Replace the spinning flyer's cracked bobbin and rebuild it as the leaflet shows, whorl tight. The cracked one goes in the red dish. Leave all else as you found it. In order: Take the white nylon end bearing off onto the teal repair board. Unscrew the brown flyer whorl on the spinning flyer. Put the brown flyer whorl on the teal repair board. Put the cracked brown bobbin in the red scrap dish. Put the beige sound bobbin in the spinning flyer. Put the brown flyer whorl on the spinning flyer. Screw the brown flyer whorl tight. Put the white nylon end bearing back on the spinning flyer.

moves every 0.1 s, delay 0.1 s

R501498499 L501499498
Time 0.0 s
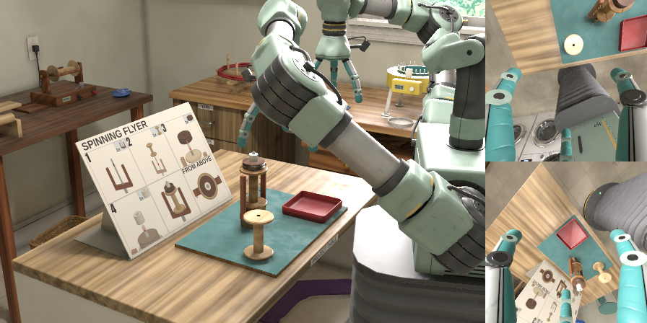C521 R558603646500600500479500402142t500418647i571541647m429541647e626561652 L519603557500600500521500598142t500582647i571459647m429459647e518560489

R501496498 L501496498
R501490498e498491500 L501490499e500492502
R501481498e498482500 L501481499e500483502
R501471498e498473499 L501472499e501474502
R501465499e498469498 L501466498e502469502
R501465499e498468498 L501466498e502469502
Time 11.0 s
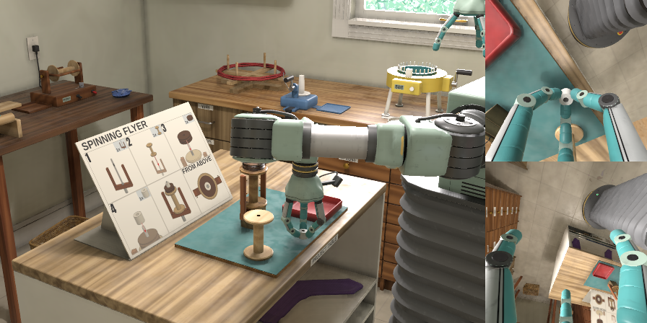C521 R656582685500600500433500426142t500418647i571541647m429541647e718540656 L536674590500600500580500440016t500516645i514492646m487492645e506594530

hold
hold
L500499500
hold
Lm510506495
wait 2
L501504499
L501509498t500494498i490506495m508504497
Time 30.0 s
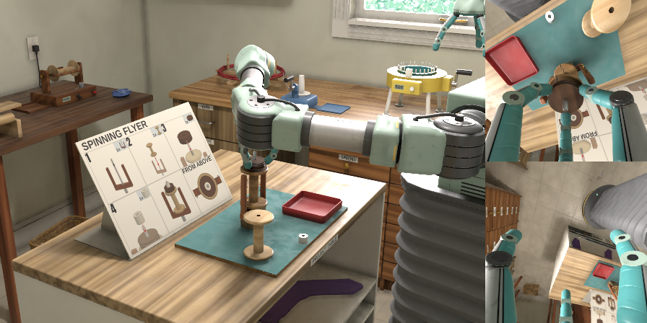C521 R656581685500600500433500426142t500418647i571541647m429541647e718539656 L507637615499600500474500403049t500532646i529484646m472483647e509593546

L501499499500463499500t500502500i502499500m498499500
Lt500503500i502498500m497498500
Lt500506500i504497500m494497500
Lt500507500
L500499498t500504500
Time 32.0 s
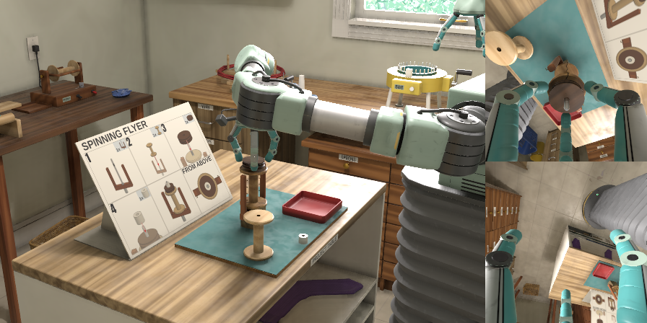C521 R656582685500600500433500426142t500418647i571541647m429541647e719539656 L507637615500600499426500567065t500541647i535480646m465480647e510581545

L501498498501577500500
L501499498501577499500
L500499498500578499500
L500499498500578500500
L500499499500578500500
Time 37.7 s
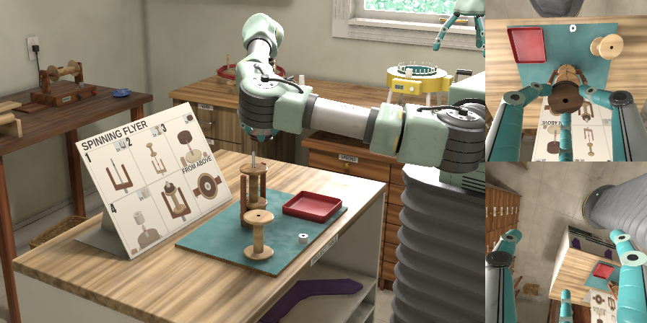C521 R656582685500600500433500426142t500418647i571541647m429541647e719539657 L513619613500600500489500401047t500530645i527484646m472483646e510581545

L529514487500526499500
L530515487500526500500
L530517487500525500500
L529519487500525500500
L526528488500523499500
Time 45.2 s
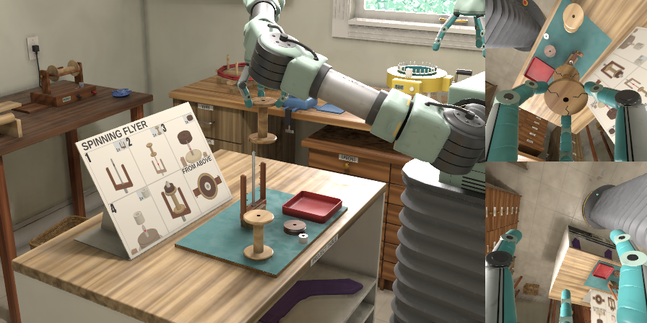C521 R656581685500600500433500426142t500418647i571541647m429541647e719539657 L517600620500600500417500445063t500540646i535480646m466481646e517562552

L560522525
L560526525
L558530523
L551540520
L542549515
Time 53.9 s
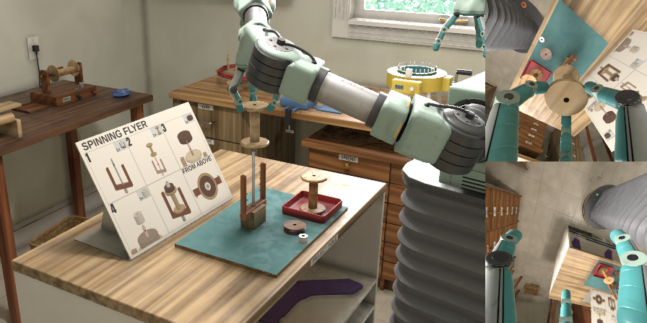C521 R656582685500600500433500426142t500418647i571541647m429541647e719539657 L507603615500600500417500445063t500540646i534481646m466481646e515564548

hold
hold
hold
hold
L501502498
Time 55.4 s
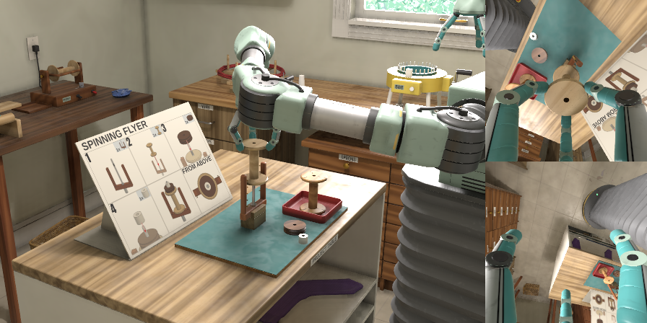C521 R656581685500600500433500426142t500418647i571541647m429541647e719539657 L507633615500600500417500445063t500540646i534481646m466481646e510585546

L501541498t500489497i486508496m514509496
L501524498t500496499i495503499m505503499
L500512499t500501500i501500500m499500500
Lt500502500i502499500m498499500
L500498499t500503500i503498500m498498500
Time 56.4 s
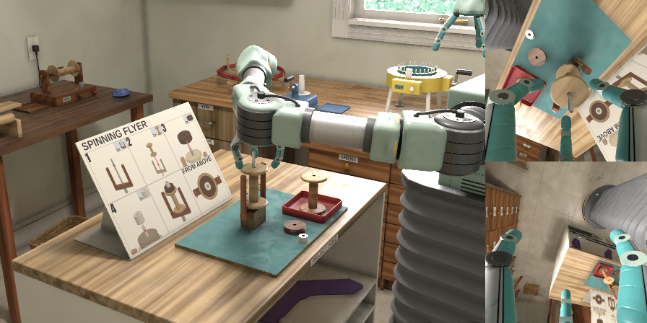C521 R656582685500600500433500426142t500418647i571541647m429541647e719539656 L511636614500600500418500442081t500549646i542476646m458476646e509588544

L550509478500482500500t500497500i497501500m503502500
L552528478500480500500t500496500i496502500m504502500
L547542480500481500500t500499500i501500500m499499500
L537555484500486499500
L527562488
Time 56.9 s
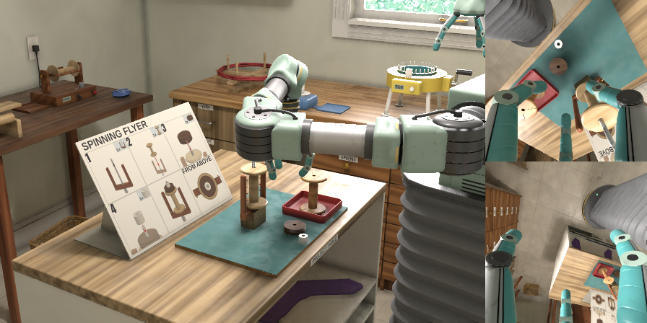C521 R656582685500600500433500426142t500418647i571541647m429541647e718539656 L529646607499600500434500425069t500543646i537479646m463479646e508599541

L518564491500496499500
L511561494
L506550496
L503537497
L501522498
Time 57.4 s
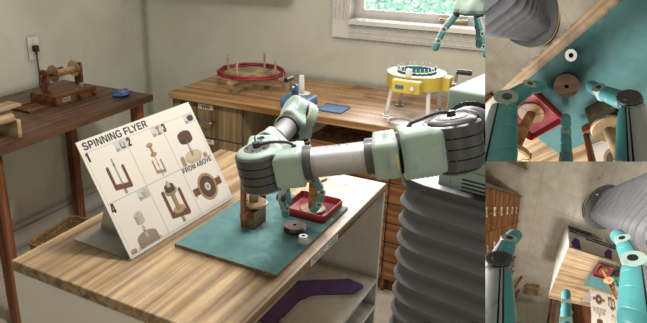C521 R656582685500600500433500426142t500418647i571541647m429541647e718539656 L533668605500600500437500423070t500543646i537479646m463478646e510615539

hold
hold
L500500499
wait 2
L499504499t500498500i497501500m503502500
L498509500t500493499i491505498m509506498
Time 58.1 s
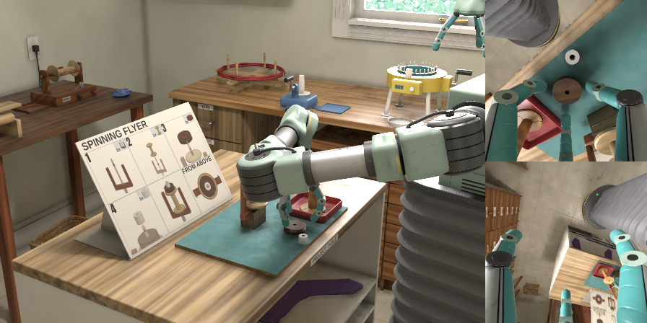C521 R656582685500600500433500426142t500418647i571541647m429541647e718539656 L533671605500600500437500423070t500543646i537479646m463478646e510617539

L498514500t500497500i496502500m504503500
L498517500t500501500i502499500m498499500
L499515499i505497501m495497501
L500510499t500496501i497502501m503502501
L500505498t500489500i490505500m509505500
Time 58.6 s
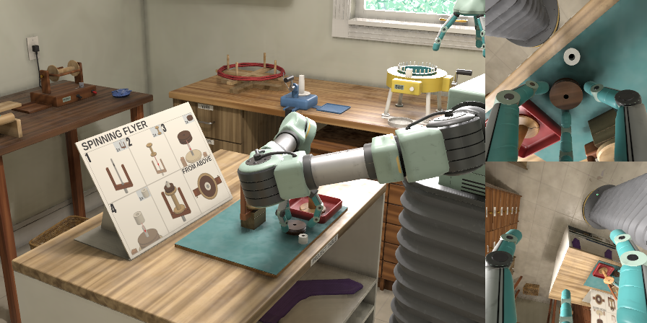C521 R656582685500600500433500426142t500418647i571541647m429541647e718539656 L532676606500600500437500423065t500541646i535480646m465480646e511620539

Lt500492500i493504500m507504500
L500500498t500491497i488507496m512507496
L500498499t500480492i474515487m526515487
L500489499t500468484i461523474m539522474
L500475499t500467483i460523473m540523473
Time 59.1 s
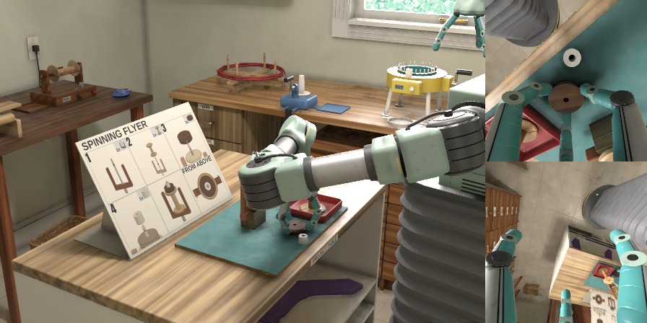C521 R656582685500600500433500426142t500418647i571541647m429541647e718539656 L532677606500600500437500423048t500532646i528484646m472484646e511620539

L501457499i461523474
L501443498t500468484
L500434499
L500429499
L498428499
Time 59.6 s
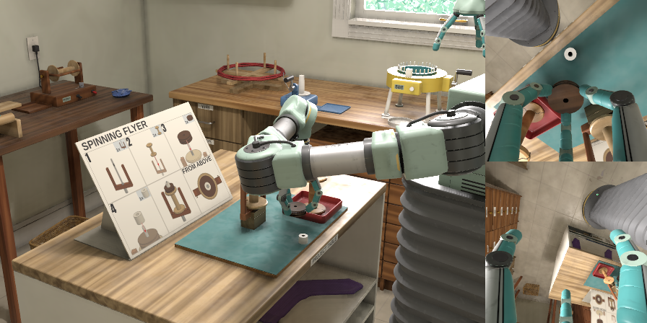C521 R656582685500600500433500426142t500418647i571541647m429541647e718539656 L532660606500600500437500423047t500531645i527484645m473484645e509608540

L496429500500499500500
L492435501500494500500
L489444503500489500500
L485456504500483500500
L482467505500479500500
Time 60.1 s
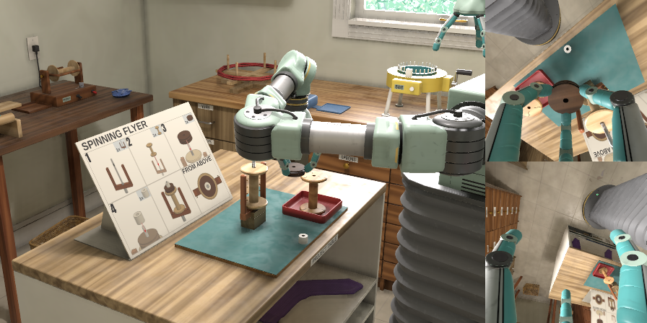C521 R656582685500600500433500426142t500418647i571541647m429541647e718539656 L530635607500600500442500419047t500531645i527484645m473484645e508592542

L479477506500476500500
L477483507500475500500
L476486508500474500500
L475487508500475500500
L475488508500475500500
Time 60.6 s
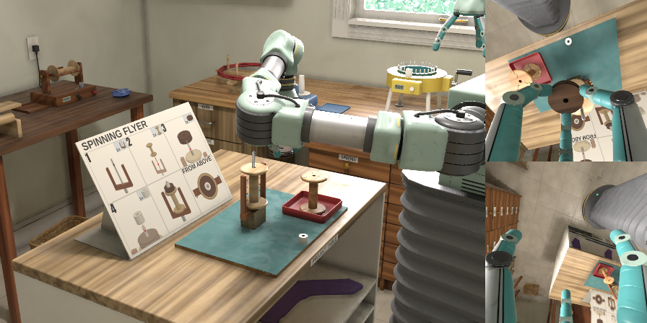C521 R656582685500600500433500426142t500418647i571541647m429541647e718539656 L521627610500600500470500405047t500531645i527484645m473484645e509587544

L475488508500475500500
L476488507500475501500
L477489507500475501500e504490509
L480492506500476501500e503492507
L482496505501479501500e502496507
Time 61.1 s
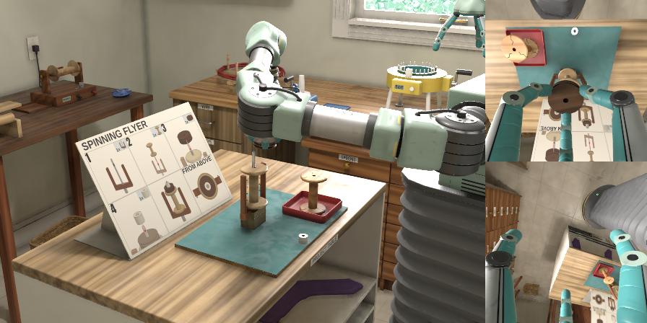C521 R656582685500600500433500426142t500418647i571541647m429541647e718540656 L512623613500600499503499400047t500531645i527484645m473484645e510584546

L486502504501485500500e501502506
L490509502e500506503
L494510501e500507503
L497507499e500506502
hold
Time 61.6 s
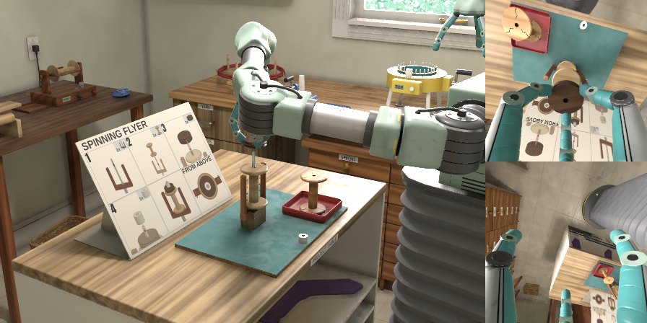C521 R656582685500600500433500426142t500418647i571541647m429541647e719539657 L507625615500600500519500402047t500531645i527484645m473484645e510585547

hold
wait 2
L500499499
hold
L500502498
L499505498
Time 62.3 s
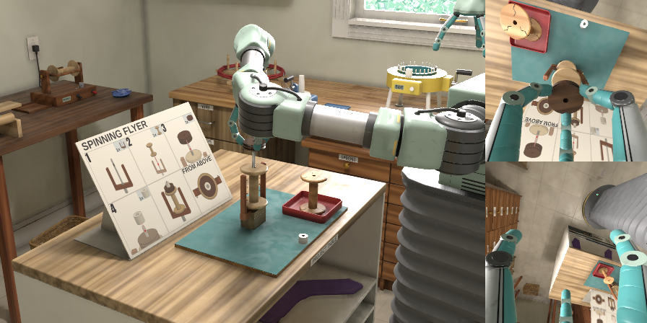C521 R656582685500600500433500426142t500418647i571541647m429541647e719539656 L507626615500600500520500402047t500531645i527484645m473484645e510585547

L499509497
L499512498
L500517498
L501521498
L501522498
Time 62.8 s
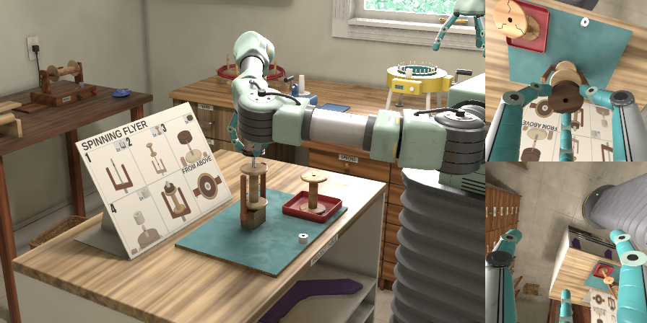C521 R656582685500600500433500426142t500418647i571541647m429541647e719539656 L507631615500600500520500402047t500531645i527484645m473484645e510589547

L500521498
L500516499
L500510498500502500500
L500504499500512500500
L500501498500525500500
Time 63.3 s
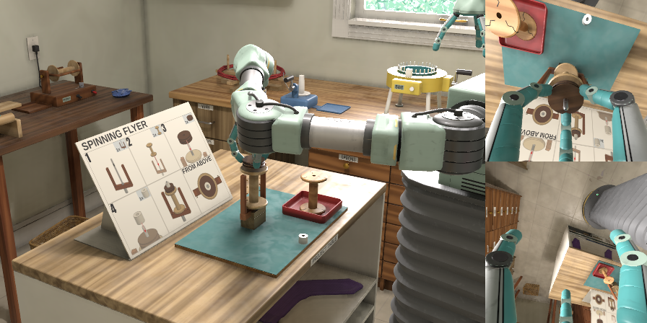C521 R656582685500600500433500426142t500418647i571541647m429541647e719539656 L507637615500600500517500401047t500531645i527484645m472484645e509594546

L501499498500542500500t500469485i462524474m540522474
L501499498500556500500
L501499499500565500500
L500499499500570500500
L500500499500572500500
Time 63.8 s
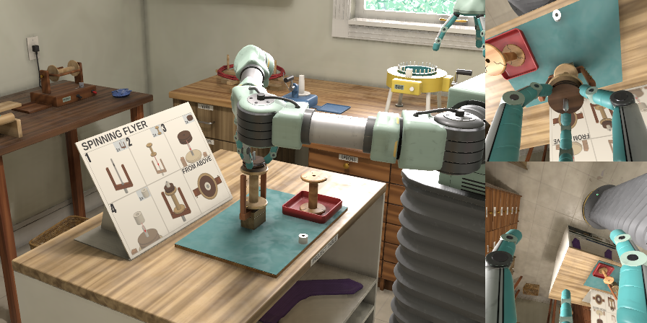C521 R656582685500600500433500426142t500418647i571541647m429541647e719539656 L507637615500600500450500414047t500531645i527484645m473484645e509589546

L500499498500573500500
L501499498500573500500
L501499498500573500500
L501500498500573499500
L500499498500573499500
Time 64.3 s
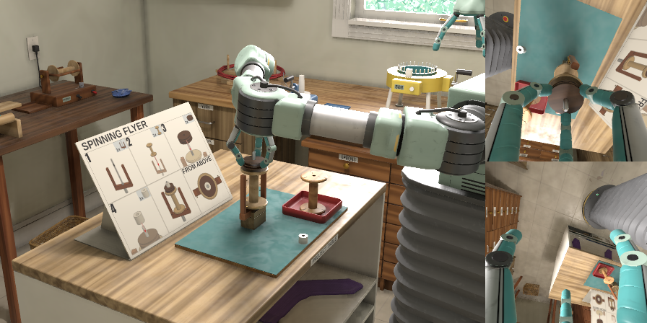C521 R656582685500600500433500426142t500418647i571541647m429541647e719539656 L507637615500600500400500493047t500531645i528484645m473484645e510583545

L500500498500573499500
L500499498501573500500
L500499498501573500500
L500499498500573500500e502494502
L500500498500572500500
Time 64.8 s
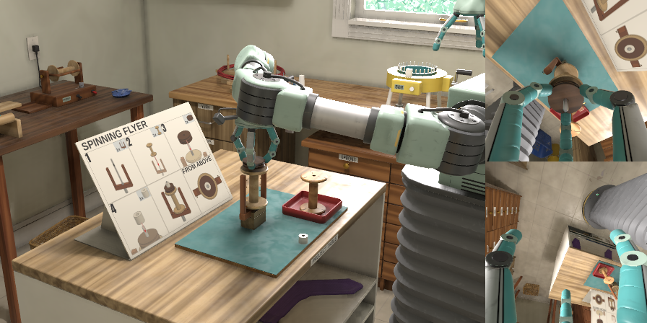C521 R656582685500600500433500426142t500418647i571541647m429541647e719539656 L507637615500600500437500578047t500531645i528484645m473484645e510579544

L500500498500572500500
L500499498500573499500
L500499498500573499500
L500500498500573499500
L500500498500573500500
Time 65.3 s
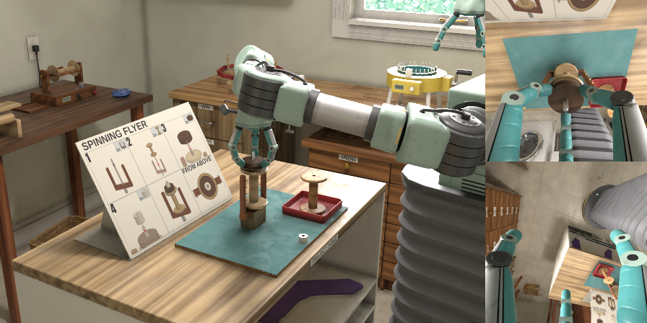C521 R656582685500600500433500426142t500418647i571541647m429541647e718539656 L507637615500600500528500596047t500531645i528484645m473484645e511576545

L501499498500573500500
L501499498500573500500
L500499498500573500500
L500500498500573500500t500476490i469519483m531518483
L500500498500573500500t500491497i488507496m512507496
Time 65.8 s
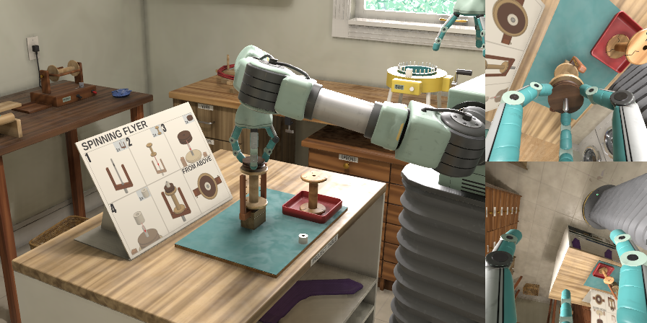C521 R656582685500600500433500426142t500418647i571541647m429541647e718539656 L507637615500600500595500531047t500531645i528484645m473484645e512573545

L500500498500570500500t500501500i501500500m499500500
L500500498500551499500t500502500i502499500m499499500
L500500499500526499500t500503500i502499500m498498500
L500499499500490500500t500503500i503499500m497498500
L500498499500459500500t500506500i504498500m495497500
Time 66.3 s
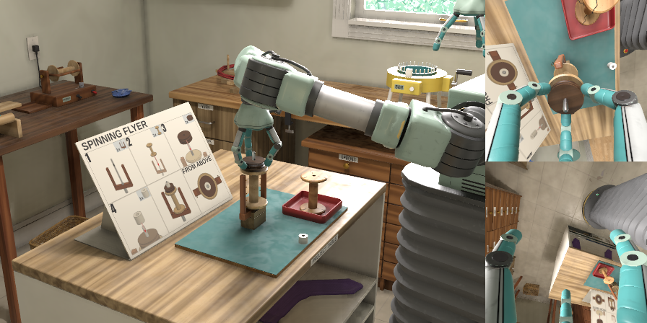C521 R656582685500600500433500426142t500418647i571541647m429541647e718539656 L507638615500600500597500474055t500535645i531482646m470482646e512571545

L501498498500438500500t500504501i504498501
L501499498500428500500t500503501m497499501
L500499498500424500500
L500499498500422500500
L500499498500422500500e497513501
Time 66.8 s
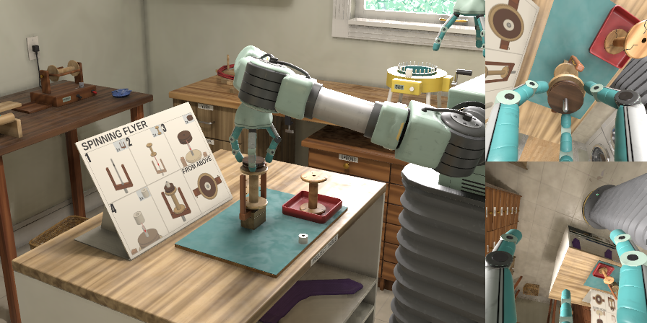C521 R656582685500600500433500426142t500418647i571541647m429541647e719539656 L507638615500600500581500559064t500540646i535480647m465480647e512573545

L500499498500422500500
L501499498500422500500
L501499499500422501500
L500499499500422501500
L500498498500421500500
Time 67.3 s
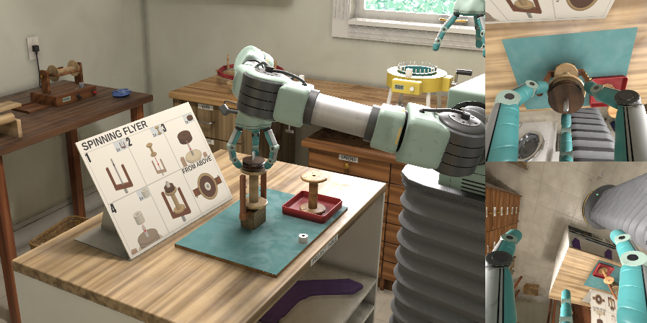C521 R656582685500600500433500426142t500418647i571541647m429541647e719539656 L507638615500600500490500600064t500540646i535480647m465480647e511578544

L500498498500421500500
L500499498500421500500
L500499499500422500500
L500499499500422500500
L500499498500422500500
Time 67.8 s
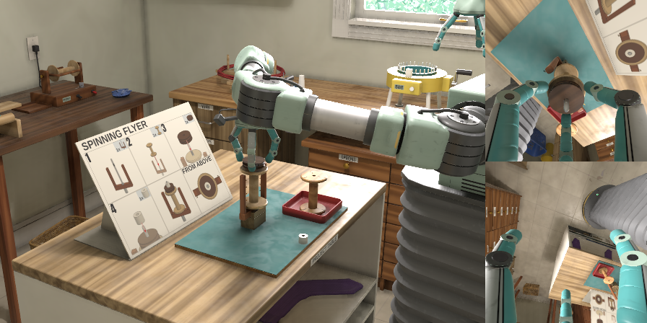C521 R656582685500600500433500426142t500418647i571541647m429541647e719539656 L507638615500600500409500542064t500540646i535480647m465480647e510582544

L501499498500422500500
L501499498500422500500
L501499499500422500500
L500499498500422500500e500516506
L500499499500422500500
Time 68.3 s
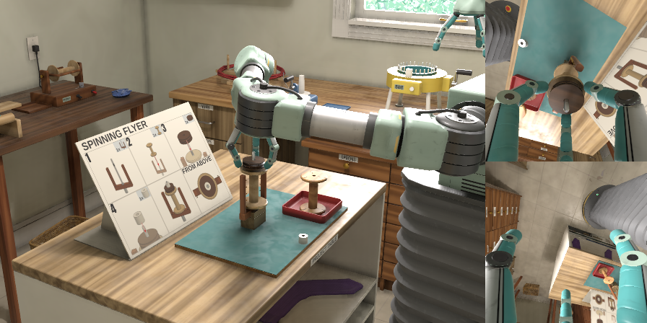C521 R656582685500600500433500426142t500418647i571541647m429541647e719539656 L507638615500600500418500443064t500540646i535480647m465480647e509586545

L500499498500422500500
L501498498500425500500t500496500i496502500m504502500
L501498498500445500500t500489500i490505500m510505500
Lt500492498i488506497m512507497
L500499499500486500500t500499500i498501500m502501500
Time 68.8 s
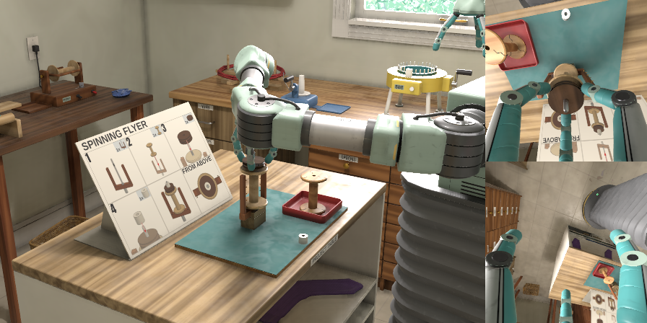C521 R656581685500600500433500426142t500418647i571541647m429541647e718540656 L507638615500600500489500401051t500533646i529483647m471483647e509591546

Lt500491498i488507496m512508496
Lt500477492i472515487m528516487
Lt500465483i460522473m540523473
Lt500465482i459523472m541524471
Lm540524472
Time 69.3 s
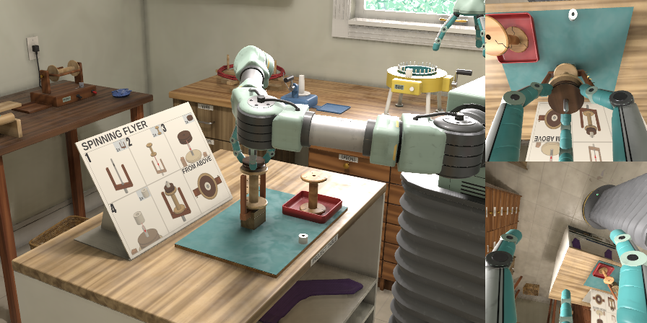C521 R656582685500600500433500426142t500418647i571541647m429541647e718540656 L507638615500600500494500400047t500531646i527484646m473484646e509591546

Lt500467483
hold
hold
L500498498
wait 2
L501498498500523500500
L501498498500546500500
L501498498500566500500
L500498498501574500500
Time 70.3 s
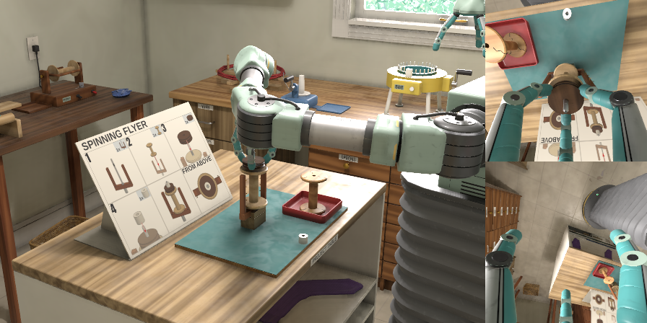C521 R656582685500600500433500426142t500418647i571541647m429541647e718540656 L507638615500600500468500405047t500531645i527484646m472484646e509589545

L500498498500577500500
L500498498500578500500
L500498498500578500500
L500498498500578500500
L500498498500578499500
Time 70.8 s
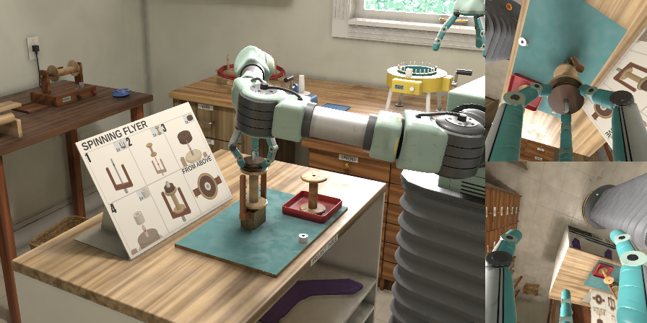C521 R656582685500600500433500426142t500418647i571541647m429541647e718540656 L507638615500600500403500478047t500531645i527484646m472484646e510584545

L501498498500578500500
L501498499500578500500
L501498499501578500500
L501498498500578499500
L500498498500578499500
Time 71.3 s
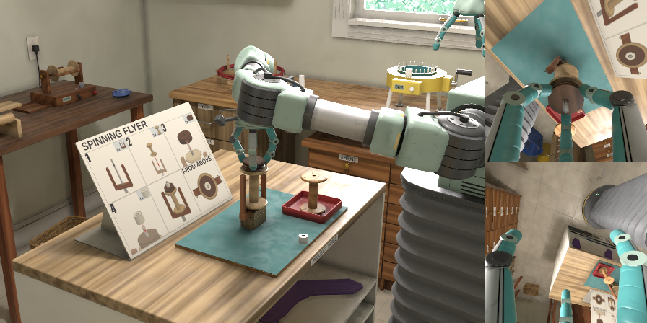C521 R656582685500600500433500426142t500418647i571541647m429541647e718540656 L507638615500600500431500572047t500531645i527484646m472484646e511579544

L500498498500578500500i461524473
L501498498500578500500
L501498498500579500500
L501498498500579500500
L500498498500579500500
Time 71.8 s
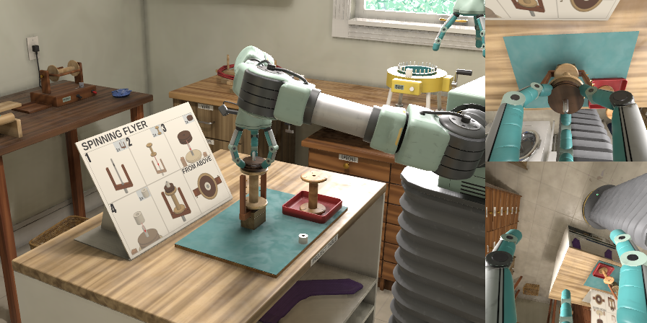C521 R656582685500600500433500426142t500418647i571541647m429541647e718540656 L507638615500600500527500596047t500531645i527484646m472484646e512575544

L500498498500578499500
L500498498500578499500
L500498498500578499500t500475489i469520482m533519481
L501498499500578500500t500491497i488507496m512507496
L501498498500575500500t500501500i500499500m499500500
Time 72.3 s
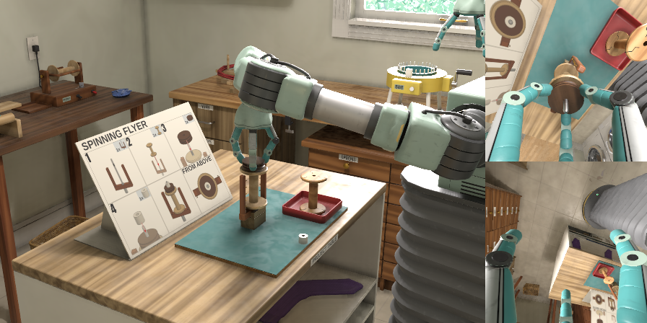C521 R656582685500600500433500426142t500418647i571541647m429541647e718540656 L507638615500600500597500525047t500531646i527484646m472484646e512572545

L501498498500555500500t500502500i501499500m498499500
L500498498500529500500t500503500i503499500m498499500
L500499498500491500500t500503500i503499500m498498500
L500499498500459500500t500506500i506498500m495497500
L500499498500438500500m496497500e498509501
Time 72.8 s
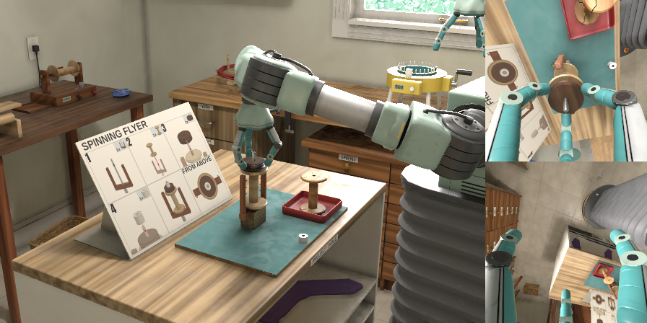C521 R656582685500600500433500426142t500418647i571541647m429541647e718540656 L507638615500600500598500478056t500536646i531482646m469482647e513571545

L500499498500427500500t500503501
L500499499500424500500t500501501
L501499498500422500500
L500499499500422500500
L501499498500422500500
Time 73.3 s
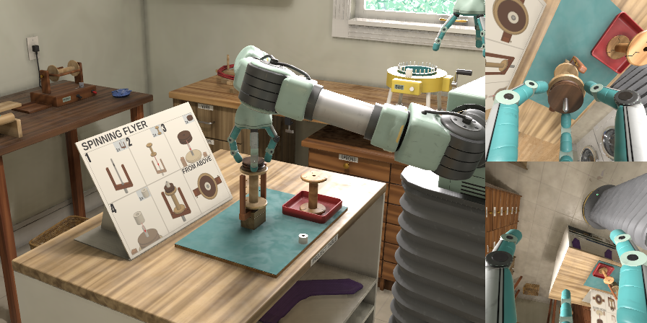C521 R656582685500600500433500426142t500418647i571541647m429541647e718540656 L507638615500600499574500567065t500540647i535480646m465480647e512574545

L500499499500422501500
L501499498500422501500
L500499498500422501500
L500499498500422500500
L500499498500422500500e498513502
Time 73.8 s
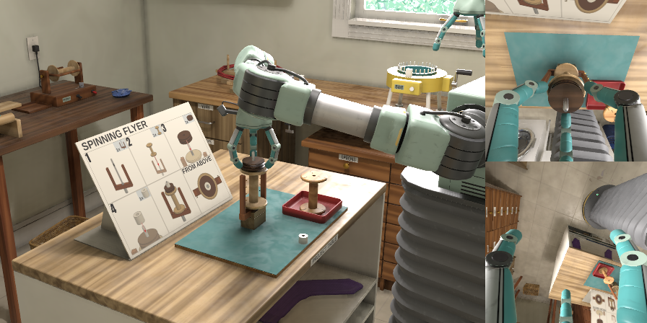C521 R656582685500600500433500426142t500418647i571541647m429541647e718540656 L507638615500600500480500598065t500540647i535480646m465480647e511577544

L500499499500422500500
L500499499500422500500
L500499499500422500500
L501499498500421500500
L501499498500421500500
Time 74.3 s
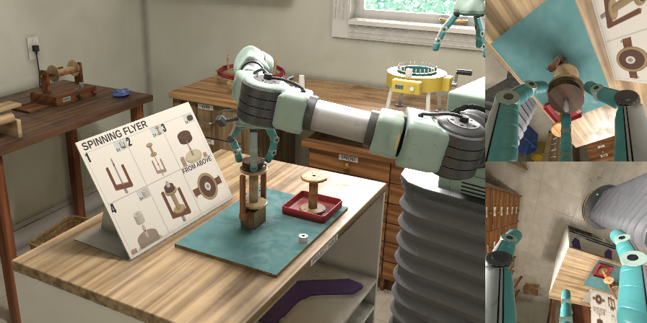C521 R656582685500600500433500426142t500418647i571541647m429541647e718540656 L507638615500600500405500533065t500540647i535480646m465480647e510582545

L501499498500422500500
L500499498500422500500
L500499498500422500500
L500499499500426500500t500495500i497502500m504502500e499517504
L500499498500445500500t500489500i490506500m510506500
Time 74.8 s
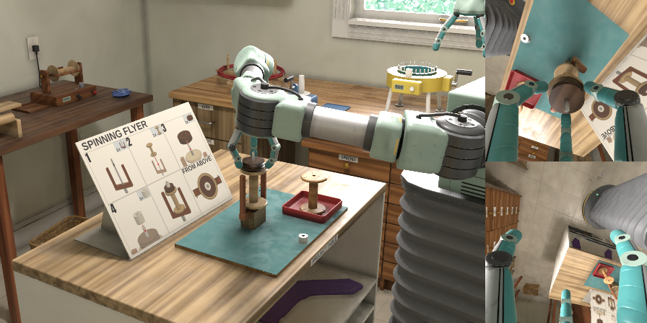C521 R656582685500600500433500426142t500418647i571541647m429541647e718540656 L507638615500600500424500435064t500540647i535480646m465480647e510587545

L500499498500472500500t500491498i489506498m511507497
L501499498500509500500t500499500i498501500m502501500
L501499499500541500500t500490497i489506496m512507496
L500499499500562500500t500476491i473516487m528516487
L500499499500572500500t500465483i461523475m540523474
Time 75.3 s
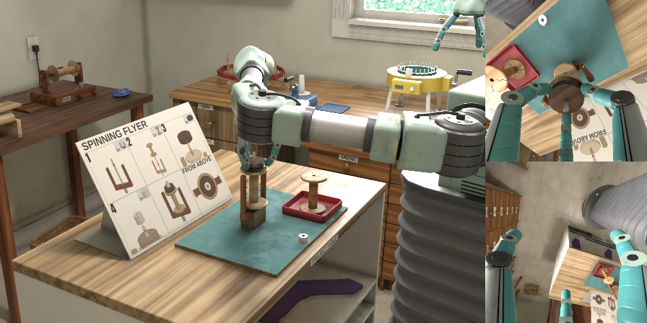C521 R656582685500600500433500426142t500418647i571541647m429541647e718540656 L507638615500600500432500427050t500533646i528483646m472484646e509587545

L500498498500576500500t500465482i461524473m541523472
L501498498500578500500
L501498498501578500500i462524474
L501498498501578500500t500467483
L500498498501578500500
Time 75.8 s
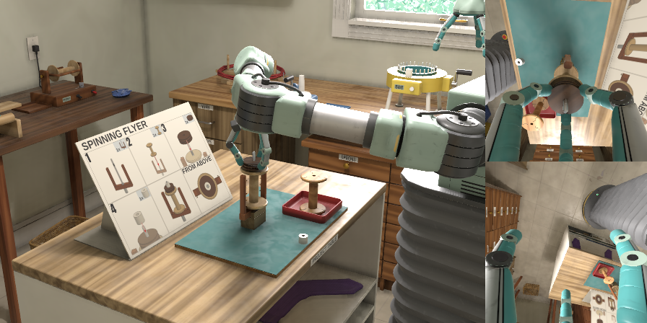C521 R656582685500600500433500426142t500418647i571541647m429541647e718540656 L507638615500600500402500519047t500531646i527483646m473484646e510582544

L500498498500578500500
L500498499500578500500
L500498499500578500500
L500498499500579500500
L501498498500579500500
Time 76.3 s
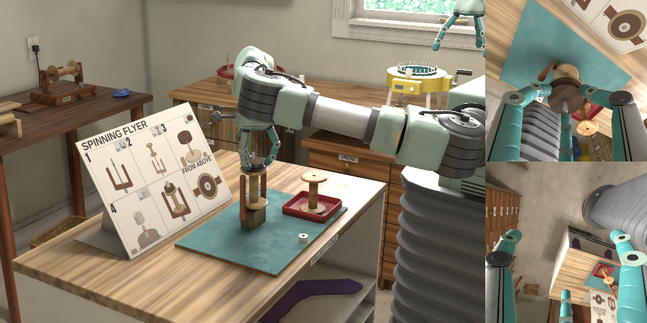C521 R656582685500600500433500426142t500418647i571541647m429541647e718540656 L507638615500600500466500594047t500531646i527483646m473484646e511577545

L501498498500579500500
L501498498501578500500
L501498498500578499500
L500498498500578499500
L500498498500578499500
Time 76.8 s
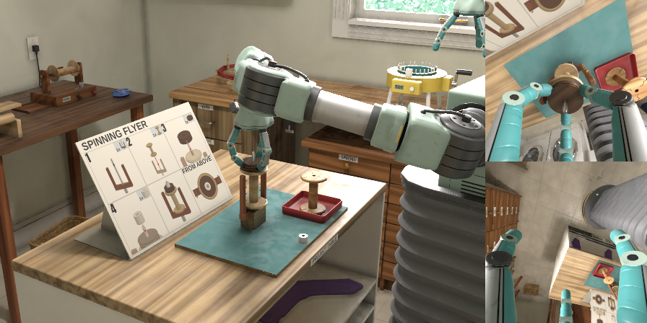C521 R656582685500600500433500426142t500418647i571541647m429541647e718540656 L507638615500600500564500577047t500531646i527483646m473484646e512574545

L500498498500578500500t500474489i470520483m532518482
L501498498501578500500t500491497i489507496m512507496
L501498498500575500500t500501500i501500500m499500500
L501498498500555500500t500502500i501499500m498499500
L500498499500533500500t500503500i502499500m498498500
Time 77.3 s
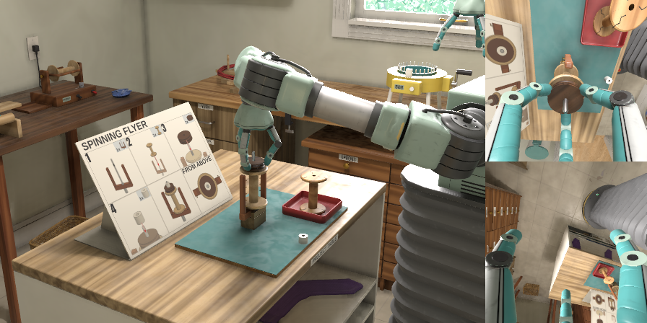C521 R656582685500600500433500426142t500418647i571541647m429541647e718540656 L507638615500600500599500486051t500533646i529482646m471483646e513571545

L500499499t500503500i503499500m497498500
Lt500506500i505498500m495497500
hold
hold
L500499498500477500500
